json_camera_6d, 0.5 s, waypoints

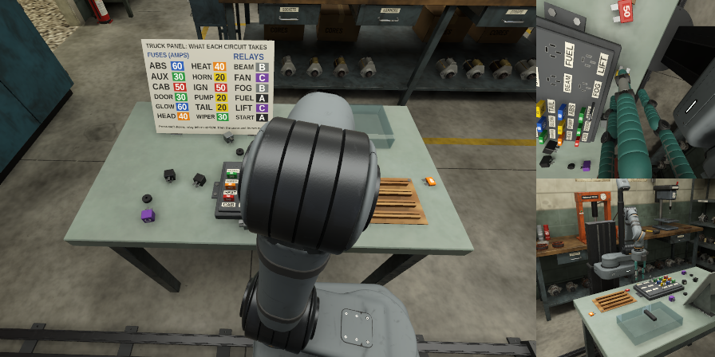R 80 101 645, -1 61 79, 86 41 -30, 46. Base. Head 2 54. Camera 646, 0 -59 -81
{"arm": {"position": [0.080, 0.101, 0.645], "rotation": [0.507, -0.681, 0.528, 0.862, 0.410, -0.299], "gripper": 0.046}, "base": [0.000, 0.000, 0.000], "head": [0.030, 0.937]}

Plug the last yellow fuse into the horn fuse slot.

{"arm": {"position": [0.083, 0.112, 0.655], "rotation": [0.530, -0.678, 0.510, 0.848, 0.428, -0.313], "gripper": 0.046}, "base": [0.000, 0.000, 0.000], "head": [0.028, 0.936]}
